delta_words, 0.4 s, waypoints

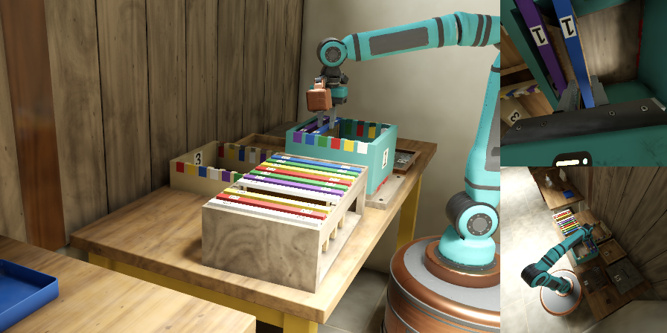R 252 413 1663, 0 100 0, 88 0 -47, 27. Camera 609, 1 32 95, 100 -3 0

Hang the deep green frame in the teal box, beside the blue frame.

R left 10 up 54 near 31 cw 6
